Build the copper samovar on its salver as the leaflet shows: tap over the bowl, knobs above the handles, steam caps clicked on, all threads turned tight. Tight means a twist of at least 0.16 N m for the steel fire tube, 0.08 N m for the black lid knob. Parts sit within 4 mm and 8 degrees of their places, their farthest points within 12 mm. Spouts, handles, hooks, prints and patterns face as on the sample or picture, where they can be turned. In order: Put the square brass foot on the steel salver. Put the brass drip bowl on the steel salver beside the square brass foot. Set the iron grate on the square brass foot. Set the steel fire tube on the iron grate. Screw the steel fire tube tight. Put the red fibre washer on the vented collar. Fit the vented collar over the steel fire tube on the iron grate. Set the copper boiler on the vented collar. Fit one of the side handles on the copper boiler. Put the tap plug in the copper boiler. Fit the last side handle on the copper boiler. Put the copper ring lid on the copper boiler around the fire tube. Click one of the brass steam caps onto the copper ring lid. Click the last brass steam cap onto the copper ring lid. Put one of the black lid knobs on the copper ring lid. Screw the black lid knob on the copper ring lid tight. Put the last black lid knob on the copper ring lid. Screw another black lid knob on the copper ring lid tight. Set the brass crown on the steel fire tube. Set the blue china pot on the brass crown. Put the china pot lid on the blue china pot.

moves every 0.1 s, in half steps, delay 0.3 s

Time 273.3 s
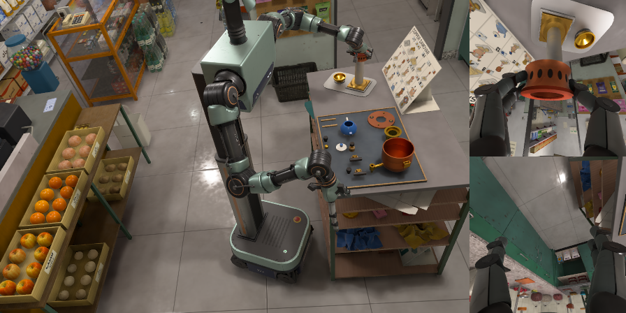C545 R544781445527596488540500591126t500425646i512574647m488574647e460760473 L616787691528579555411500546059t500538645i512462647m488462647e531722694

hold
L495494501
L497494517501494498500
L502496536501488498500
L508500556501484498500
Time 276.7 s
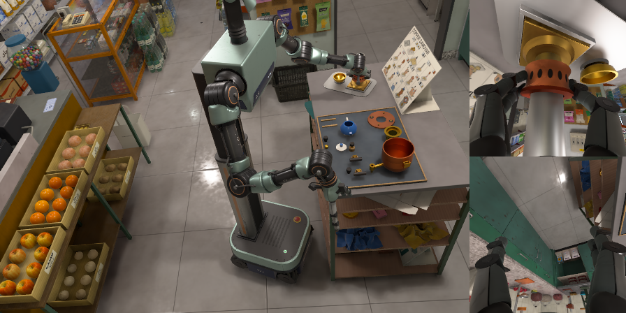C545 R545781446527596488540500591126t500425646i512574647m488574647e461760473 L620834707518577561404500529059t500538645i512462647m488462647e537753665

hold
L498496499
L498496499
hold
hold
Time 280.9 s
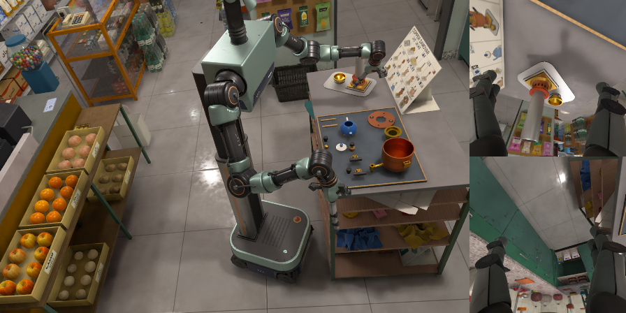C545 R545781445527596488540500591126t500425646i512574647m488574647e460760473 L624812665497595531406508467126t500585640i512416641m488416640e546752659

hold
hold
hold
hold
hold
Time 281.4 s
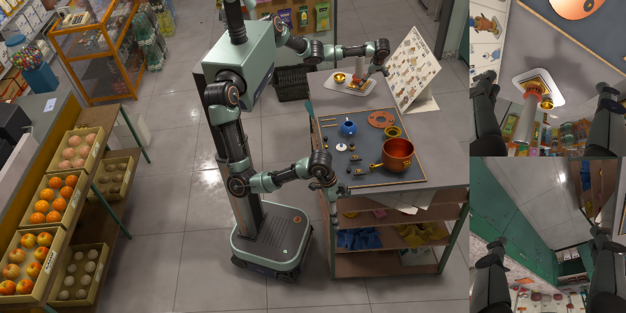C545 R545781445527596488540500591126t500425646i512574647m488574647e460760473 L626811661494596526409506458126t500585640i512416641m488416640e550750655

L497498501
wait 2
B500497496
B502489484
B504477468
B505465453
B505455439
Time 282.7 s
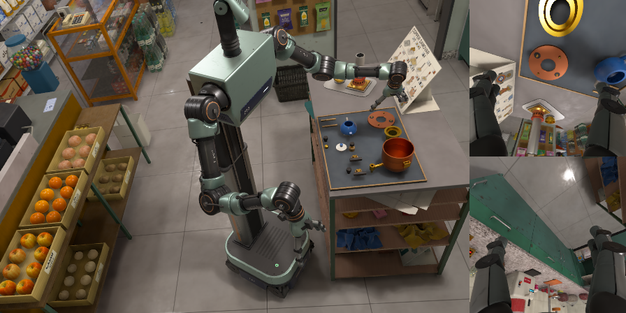C545 R508782409524596483559500581126t500425646i512574647m488574647e435760456 L632811604500596527403506478126t500585640i512416641m488416640e556750620

B503476464
B502488481
L504504505499500502500
L506504509
hold
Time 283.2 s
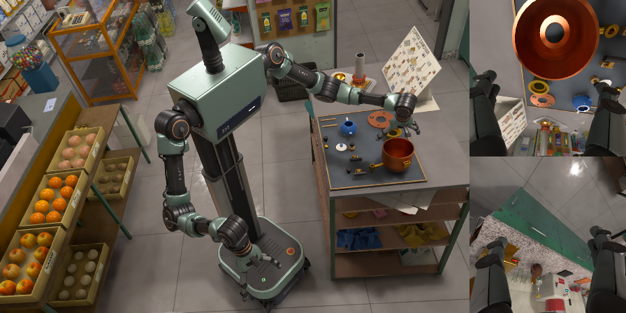C545 R471782387521596479572499570126t500425646i512574647m488574647e403760444 L627810557505596527400507496126t500585640i512416641m488416640e555750580

hold
hold
hold
hold
hold
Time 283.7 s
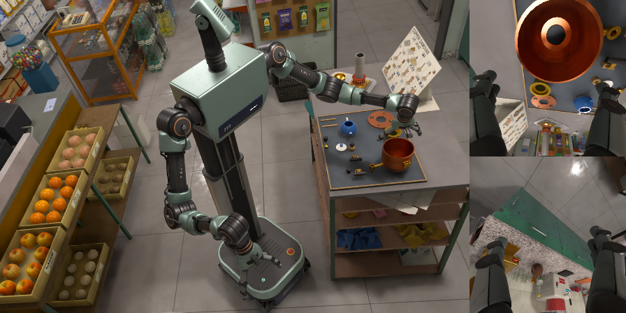C545 R471781387520596479572500569126t500425646i512574647m488574647e403760444 L629811556504596527400506497126t500585640i512416641m488416640e555750578

hold
hold
L497500493497494501500
L494500482496488502500
L492504471492482505500
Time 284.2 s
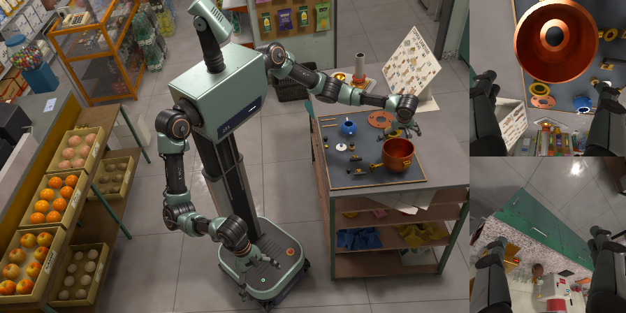C545 R470781386520596479572500569126t500425646i512574647m488574647e403760444 L628811555505596527400506497126t500585640i512416641m488416640e555750578

L494506468491478506500
L495506474494480506500
L496504484496486502500
L497502493497492501500
L498500499497496501500
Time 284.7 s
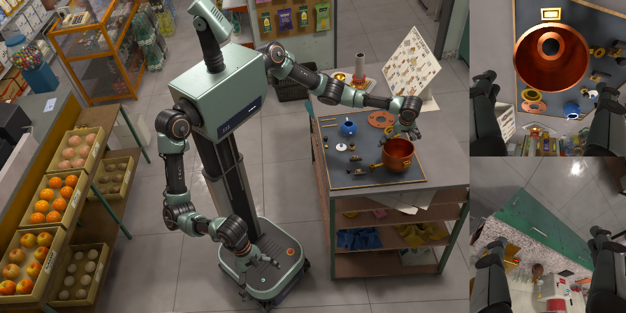C545 R470781386520596479572500569126t500425646i512574647m488574647e403760444 L627812549497598522402501483126t500585640i512416641m488416640e557749573

hold
hold
hold
hold
hold
L496496500
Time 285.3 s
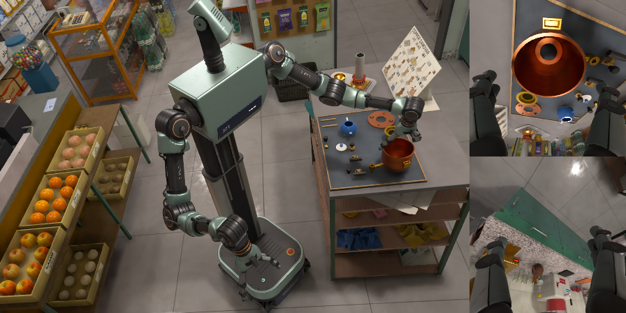C545 R470781386520596479572500569126t500425646i512574647m488574647e402760444 L627813547495598520403500477126t500585640i512416641m488416640e558748570

hold
L497498501
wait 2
L496516500
L496532500503500499500
L496538500
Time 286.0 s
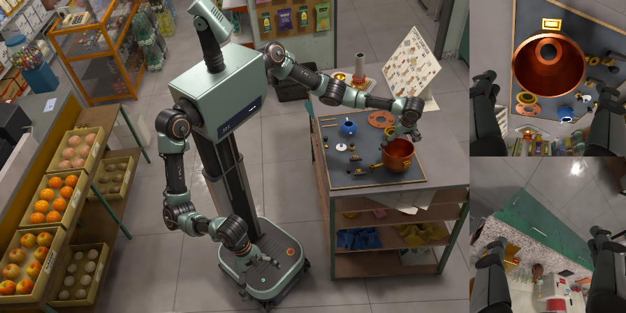C545 R470781386520596479572500569126t500425646i512574647m488574647e403760444 L627813547495598520403500477126t500585640i512416641m488416640e558748570

L498532499
L497520501
hold
hold
hold
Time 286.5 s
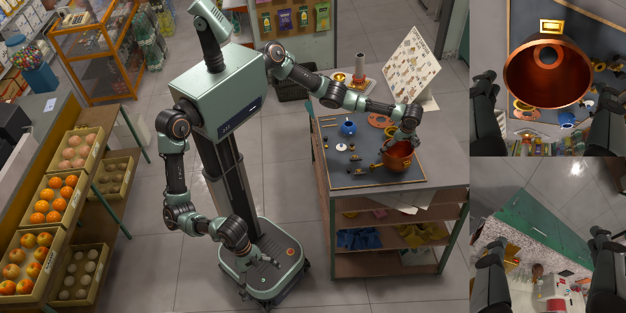C545 R470781386520596479572500569126t500425646i512574647m488574647e403760444 L627821547495598521403500477126t500585640i512416641m488416640e558748566

hold
Lt500495503i500505503m500503502
Lt500494504i500506504m500504503
Li500506503
Lt500496502i500506503m500504502
Lt500496502i500506503m500505503
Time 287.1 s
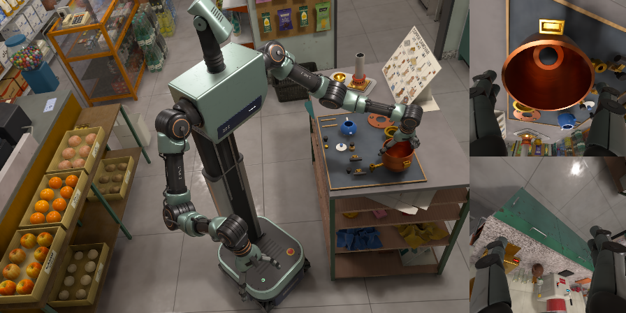C545 R470781386520596479572500569126t500425646i512574647m488574647e402760444 L627821547495598521403500477126t500584640i512416641m488417641e558748566

Lm500505503
Lt500498501i500504501
Lt500497501i500504501m500505502
Lt500496501i500505500m500505501
Lt500499500i500501500m500505500
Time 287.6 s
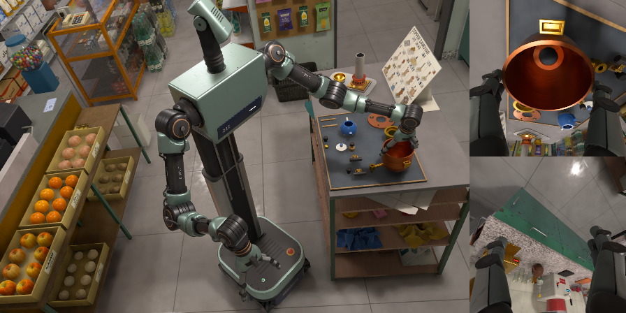C545 R470781386520596479572500569126t500425646i512574647m488574647e403760444 L627821547495598521403500477126t500577644i512425646m488423645e558748566

Lt500502499m500503500
Lt500490504i500509503m500508503
Lt500478507i500518505m500515505
Lt500470508i500524505m500523506
Lt500472506m500523505
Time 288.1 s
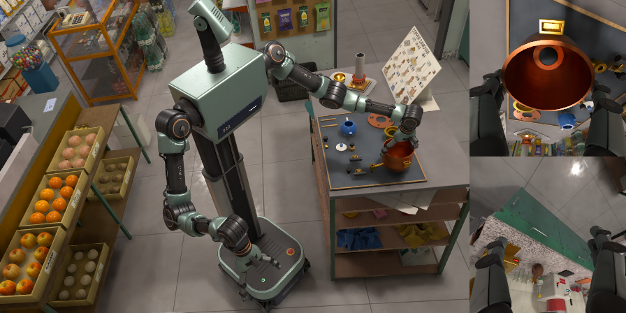C545 R470781386520596479572500569126t500425646i512574647m488574647e403760444 L627822547495598521403500477126t500576644i512428646m488428646e558748566

Li500525505m500524505
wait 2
L496484502
L496468502
L502448504498508499500
L502436508497518501500
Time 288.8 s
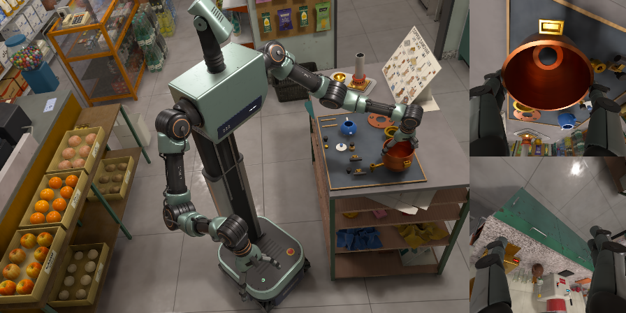C545 R470781386520596479572500569126t500425646i512574647m488574647e403760444 L627821547495598521403500477126t500572646i512429647m488429647e558748566

L507424516497528501500
L510420522497534501500
L515422525497536501500
L514432527497534501500
L516434528498534499500
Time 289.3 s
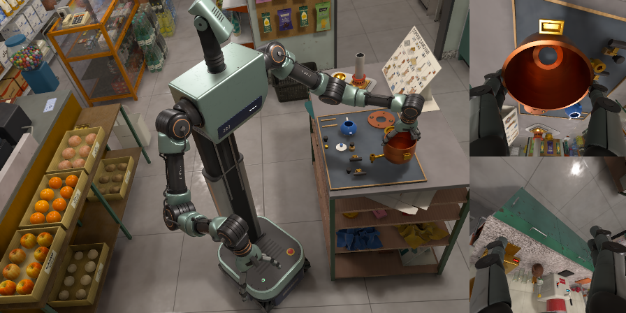C545 R470781386520596479572500569126t500425646i512574647m488574647e402760444 L628808549498598520400500492126t500572646i512430647m488429647e558748573

L516436528498534499500
L516434528500536500500
L515434530500536500500
L515434530500536500500
L516434531500536500500
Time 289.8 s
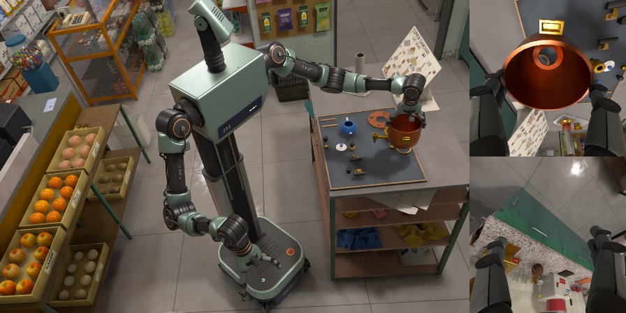C545 R470781386520596479572500569126t500425646i512574647m488574647e402760444 L633791556505598518403500524126t500572646i512430647m488429647e561743584

L516436531501534498500
L516436531501534498500
L513438529501534498500
L514438527503532499500
L510450522504526498500
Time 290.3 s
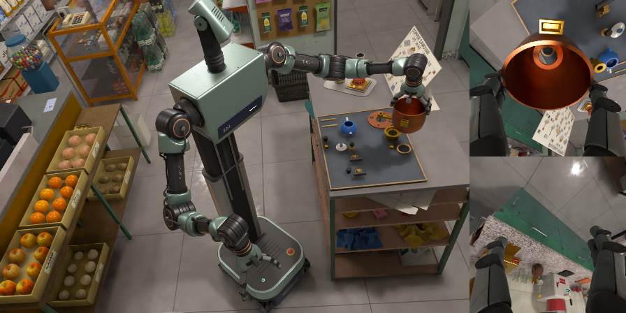C545 R470781387520596479572500569126t500425646i512574647m488574647e402760444 L639776564511598516416500554126t500572646i512430647m488429647e564735593

L504464516501518498500
L498480508t500474506i500526505
hold
hold
hold
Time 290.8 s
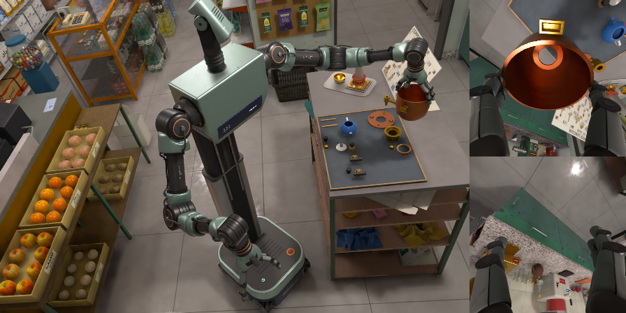C545 R470781387520596479572500569126t500425646i512574647m488574647e403760444 L643765570515598514431500573126t500572646i512430647m488429647e566727599

hold
L493492500
L491492499
hold
L493492500
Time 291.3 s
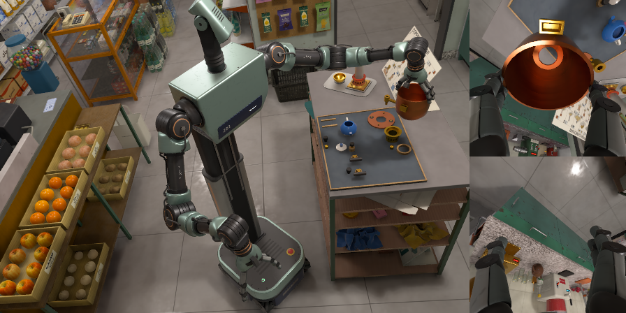C545 R470781386520596479572500569126t500425646i512574647m488574647e403760444 L643765570515598514431500572126t500573646i512430647m488430647e566727599

hold
hold
B498502503
B494510511
B487522524
L498494511500500500500 B479533536
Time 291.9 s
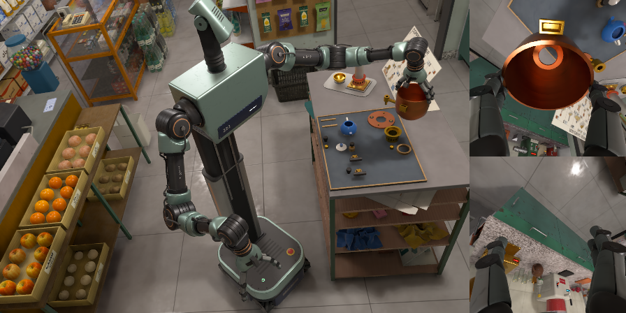C545 R470781387520596479572500569126t500425646i512574647m488574647e403760444 L642765570515598514431500572126t500573646i512430647m488430647e566727599

B472541546
B468548553
B465552558
B464553561
B464551560
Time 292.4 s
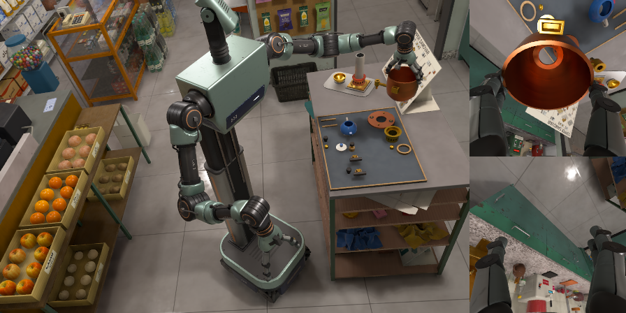C545 R492782408523596482564500577126t500425646i512574647m488574647e415760455 L641764610513598516423500564126t500573646i512430647m488430647e562727626

B466549557
B471542549
L491492495 B477534540
B484525530
B491515517
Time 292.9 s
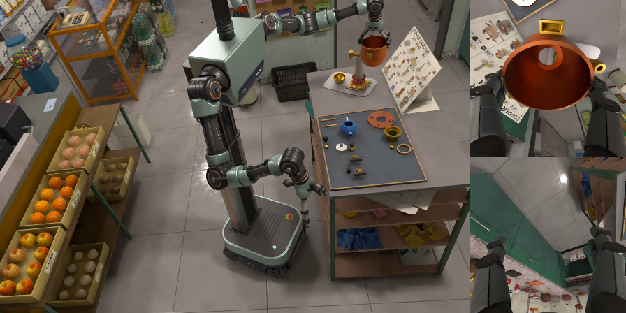C545 R525781455526596486546500589126t500425646i512574647m488574647e440760483 L627765684510598518411500546126t500573646i512430647m488430647e547727682

hold
hold
hold
hold
hold
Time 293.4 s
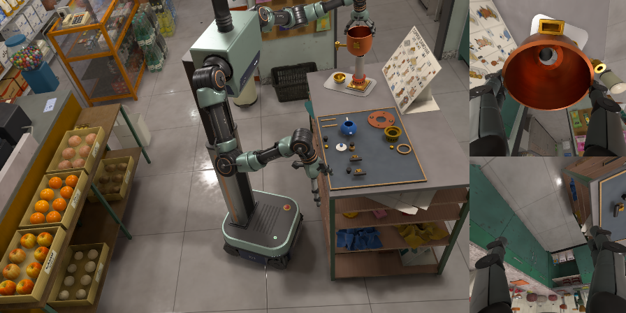C545 R533781472527596488539500592126t500425646i512574647m488574647e448760497 L618765708508598518408500539126t500573646i512430647m488430647e536727704

L493496512500500500500
hold
hold
Lt500475505i500527504
hold
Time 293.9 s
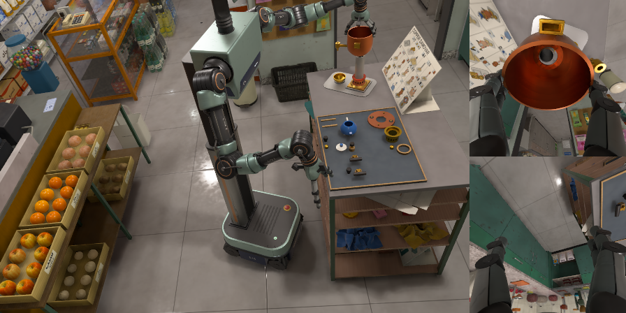C545 R533781471527596488539500592126t500425646i512574647m488574647e448760497 L618765708508598519408500539126t500573646i512430647m488430647e536727704

hold
L496494500500506500500
L498498499500514500500t500473506i500524504m500521504
L501504498501520498500
L501508498503526499500
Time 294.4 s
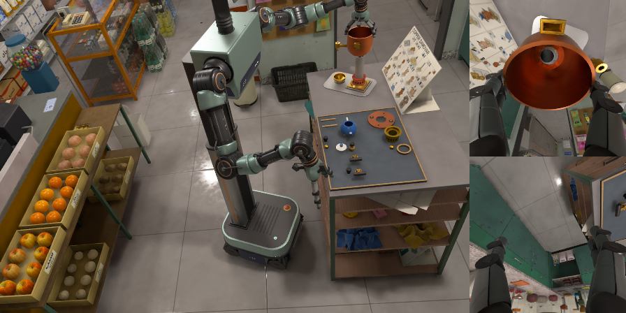C545 R533781470527596489539500592126t500425646i512574647m488574647e448760497 L619765706508598519408500540126t500574645i512432647m488431648e537727704

L499506502503524499500
L496504502500518500500
L495500501
L495496501500504500500
R496498500
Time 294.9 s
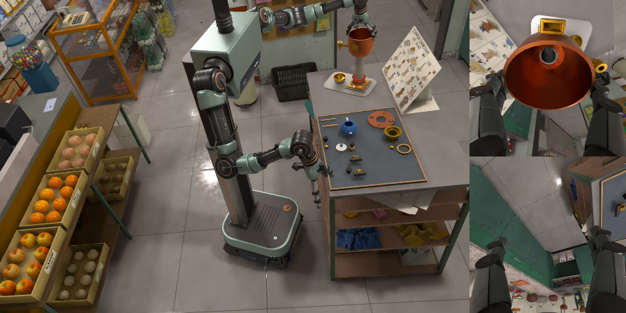C545 R533781471527596489539500592126t500425646i512574647m488574647e448760497 L620768707512598518418500557126t500574645i512431647m488431648e535728705

hold
hold
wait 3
L493490500
hold
hold
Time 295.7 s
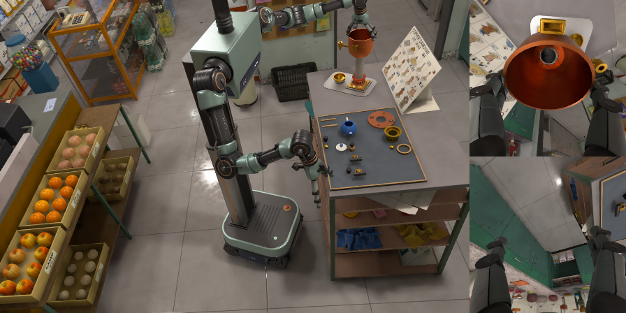C545 R533781471527596489539500592126t500425646i512574647m488574647e448760497 L620769708512598517419500559126t500574645i512431647m488431648e535727705

hold
hold
hold
hold
L497494498501500498500
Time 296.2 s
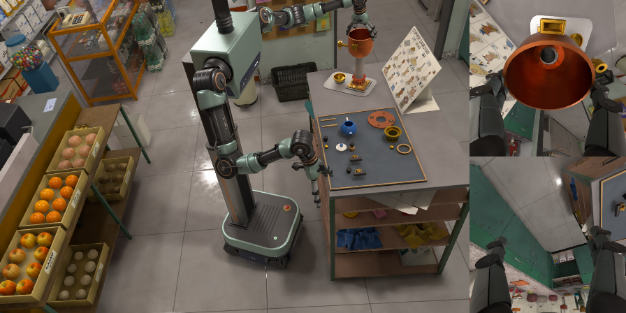C545 R533781471527596489539500592126t500425646i512574647m488574647e448760497 L620768708512598517419500559126t500574645i512431647m488431648e534727706

L498500496502500497500
L495514497
L495532497501500498500
L494550499
L495566497
L497572498m500520504
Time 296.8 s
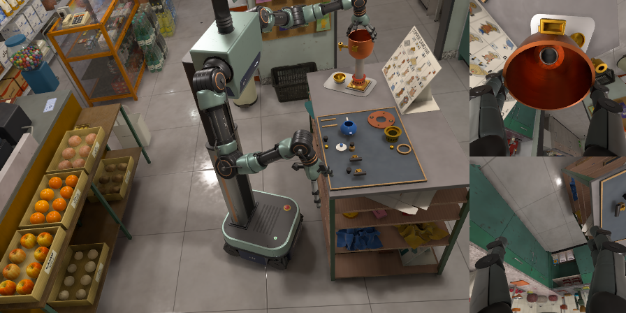C545 R533781471527596489539500592126t500425646i512574647m488574647e448760497 L620771708514597518419501559126t500574645i512431647m488431648e534728706

L497574498
L495572497
L495568497
L495558497
L495544497
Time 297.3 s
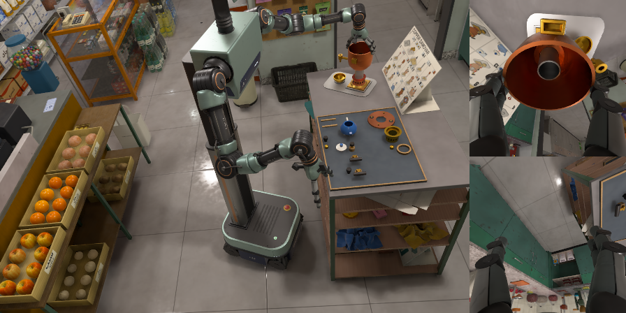C545 R533781471527596489539500592126t500425646i512574647m488574647e448760497 L620791708514597518419501559126t500574645i512432647m488431648e532735702

L497526498
L496514500
L496504500
L495498497
hold
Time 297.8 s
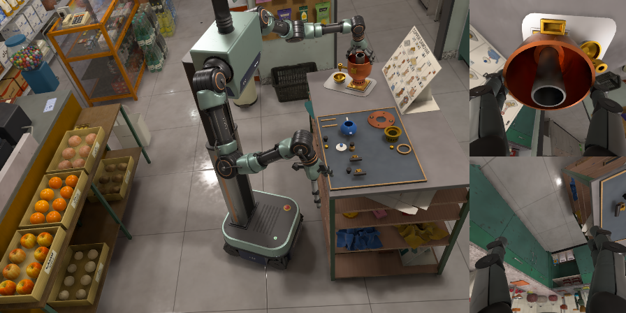C545 R533781471527596489539500592126t500425646i512574647m488574647e448760497 L620805708514597518419501559126t500574645i512431647m488431648e532741697

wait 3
L497496498t500479506i500518504m500514503
Lt500493503i500506502m500505502
L497494498t500501500i500499500m500499500
Lt500502500i500498500m500498500
Lt500502499i500497500m500497500
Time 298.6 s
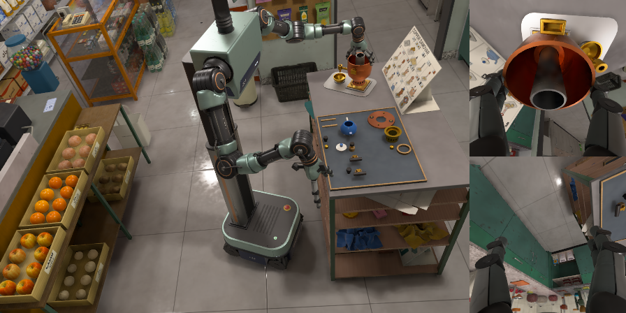C545 R533781471527596489539500592126t500425646i512574647m488574647e448760497 L620806708514597518419501559126t500574645i512431647m488431647e532742696

Lt500503499i500496500m500496499
Lt500506497i500492497m500493497
Lt500504497m500494497
Lt500501499i500495497m500495497
hold
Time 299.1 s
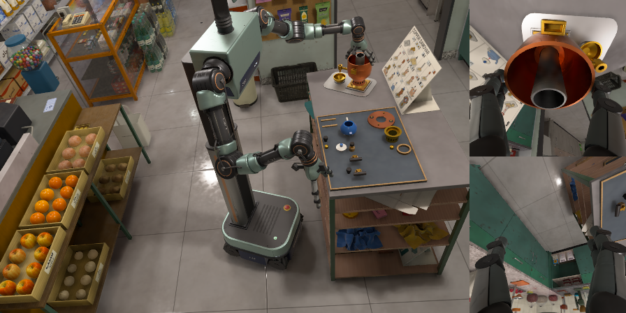C545 R533781471527596489539500592126t500425646i512574647m488574647e448760497 L620806707514597518419501559126t500579644i512426647m488426647e532742696

L497500501
hold
L497498501
hold
hold
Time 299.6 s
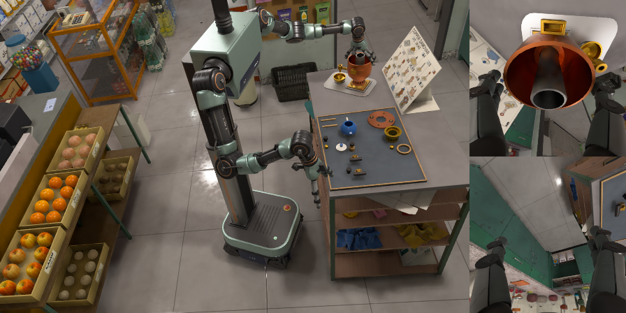C545 R533781471527596489539500592126t500425646i512574647m488574647e448761497 L620806708514597518419501559126t500581642i512421644m488421644e532742696

L497480501t500486503i500509503m500508503
L497464498t500483503i500513503m500512503
L491456488496490500500
L486456473494482499500t500504500i500511501m500511501
L481466465494478499500t500513498i500513500m500513500
L480484464494480499500i500512500m500512500
L486492477496486500500i500512500m500512500
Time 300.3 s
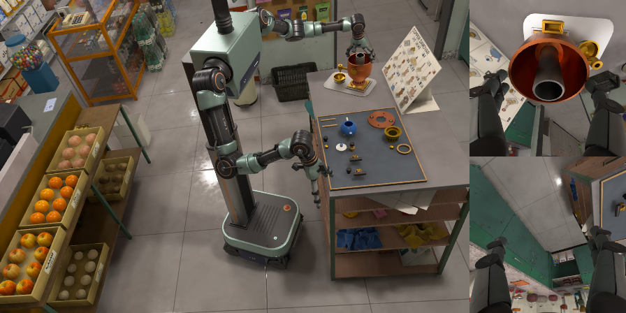C545 R533781471527596489539500592126t500425646i512574647m488574647e448761497 L620801707514597517418502557119t500567645i512431646m488431646e532740698

L494496491i500512500m500512500
Lt500498501i500505501m500505501
Lt500486505i500504501m500504501
Lt500491502i500504500m500504500
Lt500485501i500504500 B500499499
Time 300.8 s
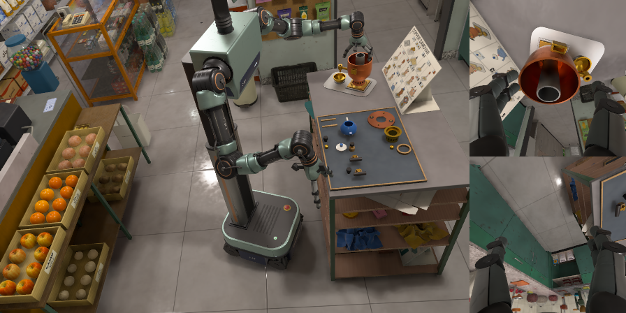C545 R533781471527596489539500592126t500425646i512574647m488574647e448761497 L617796700513598515411504545115t500580643i512448647m488448646e530740700

Lt500487499i500504499m500504499 B502495492
Lt500486500m500503500 B504486478
Lt500487500 B507476463
Lt500487500i500501500 B509467450
L493490484t500496500i500503500m500503500 B510460439
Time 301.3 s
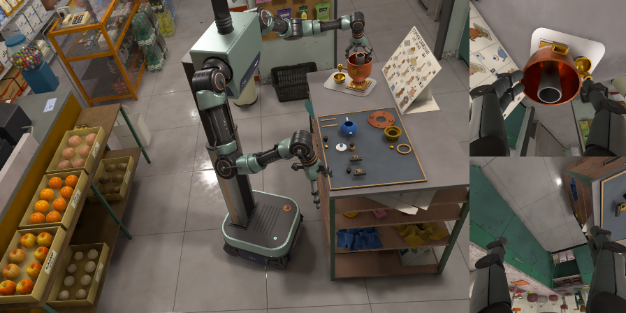C545 R533781471527596488539500592126t500425646i512574647m488574647e448761496 L617796700512598515411504545095t500566646i512454647m488454647e531740698

Lt500488499i500511499m500511499 B511455431
Lt500498499i500500501m500500499 B512452426
Lt500496499i500497500m500498500 B512452426
B511453428
B510455432
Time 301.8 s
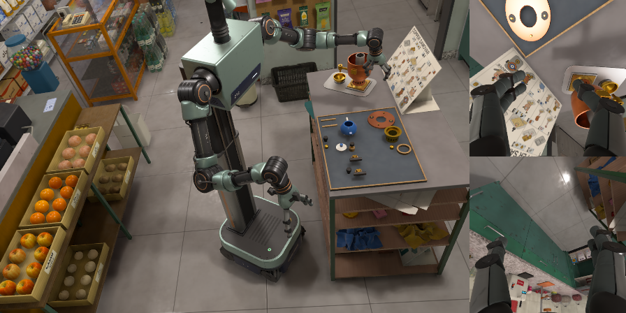C545 R502782437524596483557500582126t500425646i512574647m488574647e423760480 L630797645515598512421504562072t500548646i512459646m488459647e544740663

Li500499500 B509460439
Lm500499500 B508468450
B506477464
L504502509 B504486476
hold
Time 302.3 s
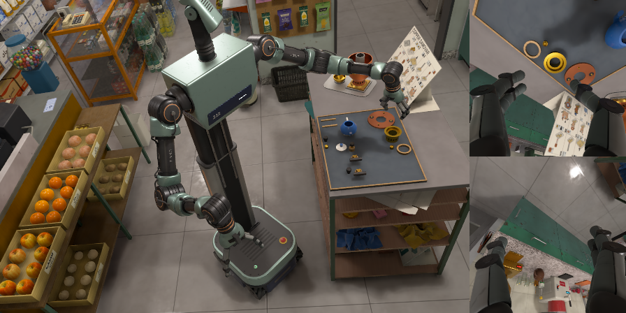C545 R452781405519596478576500565126t500425646i512574647m488574647e387760466 L628796574518598509440504580071t500544645i512457646m488457647e550740613

hold
hold
hold
hold
hold
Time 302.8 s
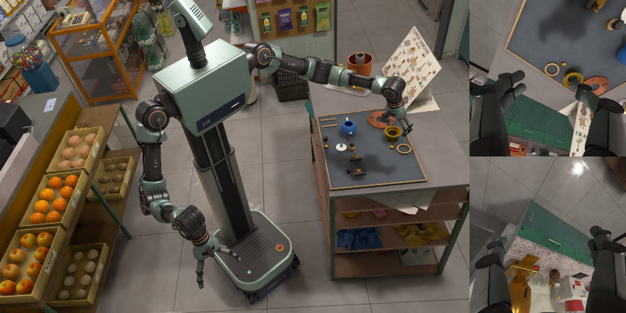C545 R436782398518596477580499559126t500425646i512574647m488574647e377761464 L624796553519598507446504584071t500544645i512456647m488457646e550740598

hold
hold
hold
hold
L484508495497492501500
